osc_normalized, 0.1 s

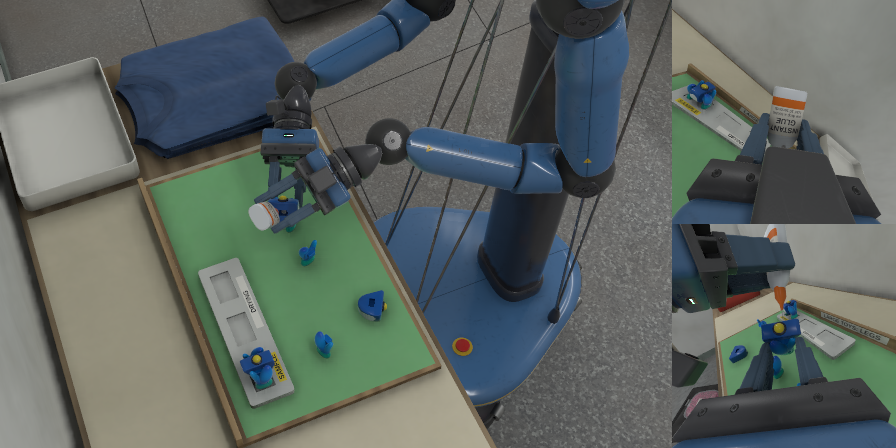R 455 52 133, 43 86 -27, 88 -46 -7, 33. L 506 126 212, 97 10 -24, 20 -85 48, 41. Base. Camera 731 958 1403, -22 -53 -82, -92 39 -1

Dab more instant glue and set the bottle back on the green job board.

[0.000, 0.000, 0.000, 0.000, 0.000, 0.000, 0.99, -0.004, -0.011, -0.014, 0.000, 0.000, 0.000, 0.23, 0.000, 0.000, 0.000]
